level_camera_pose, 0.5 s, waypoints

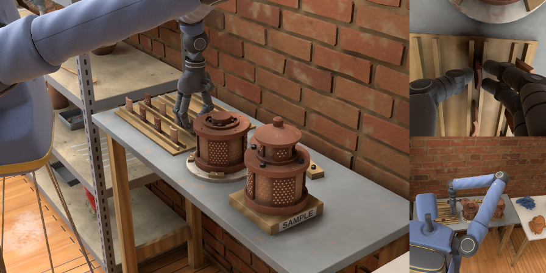R -56 766 1616, -6 100 -3, -82 -7 -57, 12, tips 0 -17 177, 15 17 178, -15 16 178. Base. Camera 826, -1 45 89, 100 3 0
R486691654494600497418493443012t500500500i500500500m500500500 B500500500

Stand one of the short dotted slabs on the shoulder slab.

R486691654494600497418493443000t500506500i500490500m500494500
